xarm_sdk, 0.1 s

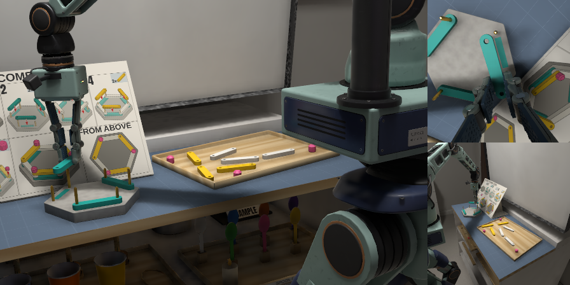R 481 447 105, 0 -1 -100, 60 80 -1, 17. Base. Camera -672 683 416, 86 -43 -26, -46 -89 -4
arm.set_servo_cartesian([481.5, 447.3, 104.6, -179.5, 0.5, 142.9])
arm.set_gripper_position(104)
base.move(0.0, 0.0, 0.0)

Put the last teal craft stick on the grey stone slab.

arm.set_servo_cartesian([483.2, 462.5, 99.6, -180.0, 0.0, 143.4])
arm.set_gripper_position(0)
